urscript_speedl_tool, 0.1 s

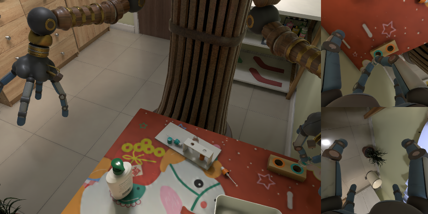R -437 562 593, -29 87 -41, -93 -35 -9, 195, tips 0 -110 179, 110 0 179, 0 109 179, -110 0 179. L 471 642 441, -1 100 -4, -99 0 15, 11, tips 0 15 179, 116 0 177, 0 -15 179, -116 0 177. Base. Camera 762, 0 69 72, 100 0 0

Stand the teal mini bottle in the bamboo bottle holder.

speedl(in_tool([0.000, 0.000, 0.000, 0.00, 0.00, 0.00]), a=5) # right
rq_move(0) # right
set_thumb([0.000, 0.000, 0.000]) # right
set_index([0.000, 0.000, 0.000]) # right
set_middle([0.000, 0.000, 0.000]) # right
set_ring([0.000, 0.000, 0.000]) # right
speedl(in_tool([0.000, 0.010, 0.070, 0.00, 0.00, 0.00]), a=5) # left
rq_move(255) # left
set_thumb([0.000, 0.000, 0.000]) # left
set_index([0.000, 0.000, 0.000]) # left
set_middle([0.000, 0.000, 0.000]) # left
set_ring([0.000, 0.000, 0.000]) # left
set_base([0.000, 0.000, 0.00])
